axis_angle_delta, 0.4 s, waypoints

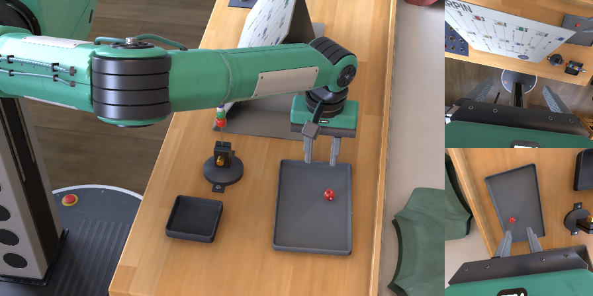R 644 -204 956, 0 0 -100, -100 2 0, 33. L 420 81 1219, 0 0 -100, 0 -100 0, 110. Camera 652 -1160 1901, -14 70 -70, 99 16 -3

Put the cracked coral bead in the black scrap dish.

right position: 2.1 -0.5 -6.0; rotation: 0.16 -0.99 0.00 0.4
left position: 0.0 0.0 0.0
